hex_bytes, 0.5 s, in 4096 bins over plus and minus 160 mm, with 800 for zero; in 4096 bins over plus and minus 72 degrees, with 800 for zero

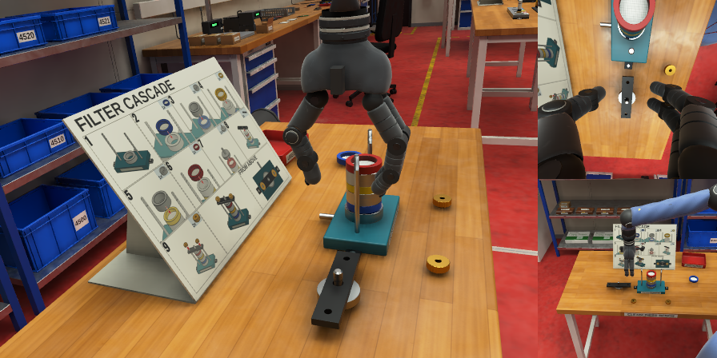R 83 259 573, -1 100 0, 94 0 -35, 72, tips 0 -48 176, 15 46 178, -15 46 178. Base. Camera 1254, -4 41 91, 100 9 0

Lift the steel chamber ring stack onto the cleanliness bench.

CFD807844800800800870800800800800800800800800800800800800
